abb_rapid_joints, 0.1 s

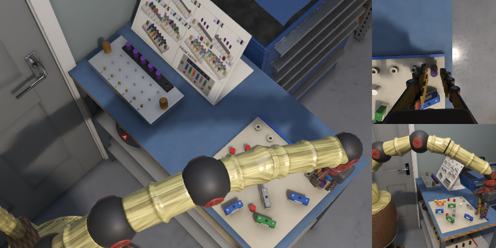R joints 17 50 16 52 0 62 -23, 783 -227 60, 0 0 -100, 10 -100 0, 29. Torso joints 250. Camera 185 -400 1658, 22 33 -92, 80 -60 -3
MoveAbsJ [16.9,49.8,16.0,51.8,0.1,61.8,-22.5], vmax, fine, tool0;
g_MoveTo 28.6;
Set_torso [249.6];

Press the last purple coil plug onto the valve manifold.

MoveAbsJ [17.0,50.0,16.3,52.0,0.2,61.1,-22.6], vmax, fine, tool0;
